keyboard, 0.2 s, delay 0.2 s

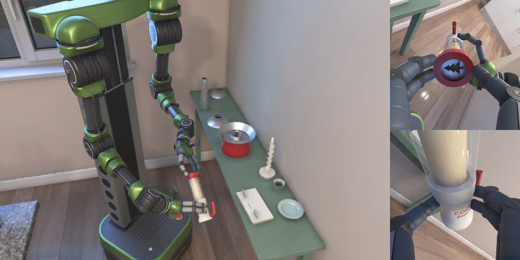R 12 996 829, 97 23 6, 23 -84 -49, 39, tips 0 -29 145, 12 28 146, -12 27 146. L -27 910 952, 29 53 -80, -58 -56 -59, 49, tips 0 33 145, 12 -33 146, -12 -34 146. Base. Camera 1806, -1 58 81, 100 1 0

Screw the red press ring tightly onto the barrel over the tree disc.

R> x15 L> d1 f1 i6 e12 l19 x15
